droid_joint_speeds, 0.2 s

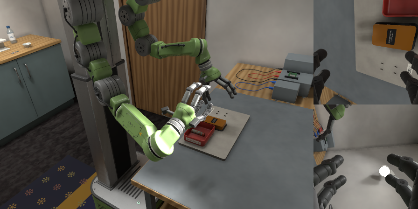R joints 20 -5 41 47 -123 129 40, 507 -90 310, 15 96 24, -5 -24 97, 66, tips 19 -41 146, 18 41 147, -18 40 147, -18 -41 147. L joints -6 -48 67 85 23 -90 32, 470 180 153, 48 0 -88, -88 0 -48, 120, tips 19 68 146, 18 -68 147, -18 -68 146, -18 67 147. Torso joints 753. Base. Camera 809 -791 750, -50 69 -53, 83 55 -6

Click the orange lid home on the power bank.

done
